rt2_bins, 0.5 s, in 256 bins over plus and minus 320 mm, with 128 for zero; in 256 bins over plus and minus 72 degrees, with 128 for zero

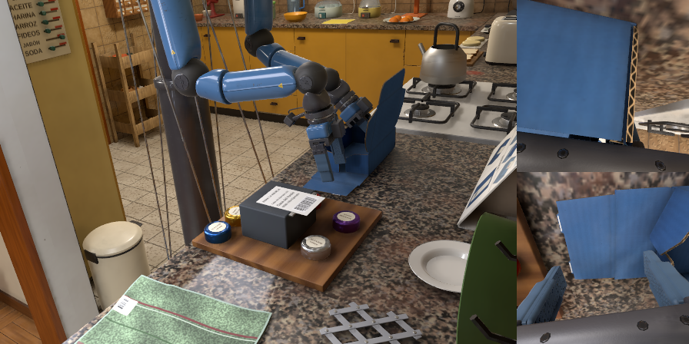R 482 -152 53, 22 4 -97, -14 99 1, 92. L 494 130 31, 74 0 -68, 0 100 0, 13. Base. Camera 921 -1085 542, -52 74 -43, 83 55 -8

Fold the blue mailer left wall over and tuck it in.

0 128 127 122 129 127 117 5 128 128 126 128 128 128 233 128 128 128
